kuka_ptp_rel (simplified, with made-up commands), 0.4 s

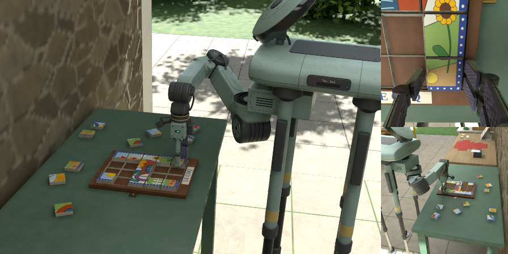R joints 55 108 -66 146 -60 88 84, 452 103 876, 0 0 -100, 16 -99 0, 57. Torso joints 574. Base. Camera -66 1531 1676, 29 -87 -41, -94 -33 2

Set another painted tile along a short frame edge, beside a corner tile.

PTP_REL {A1 3.49, A2 -1.66, A3 5.25, A4 -2.32, A5 3.41, A6 5.26, A7 -8.19}
GRIP(63.1)
